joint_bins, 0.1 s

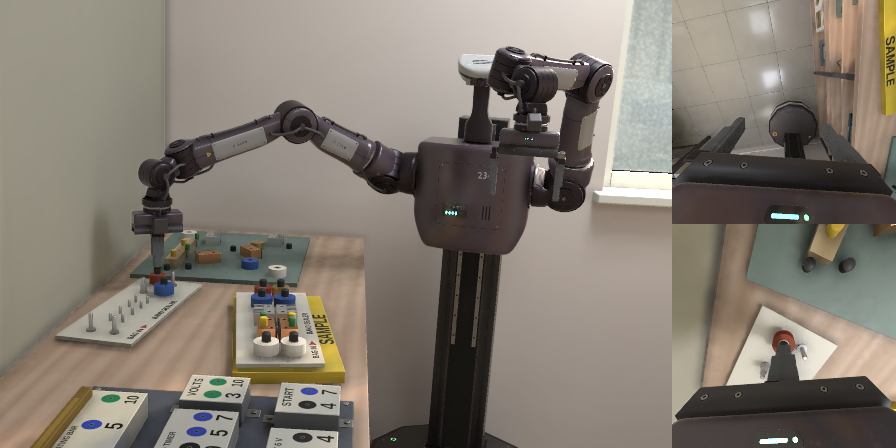R joints -51 140 -37 52 20 66 -73, 474 -682 68, 0 1 -100, -65 76 0, 0. L joints 157 5 -143 76 -84 72 130, 493 137 319, 0 0 -100, 0 -100 0, 110. Torso joints 612. Base. Camera 1984 175 560, -94 -26 -22, -28 96 5

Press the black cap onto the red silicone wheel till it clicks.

123 126 131 125 128 127 128 0 127 127 127 127 128 129 128 255 128 128 128 128
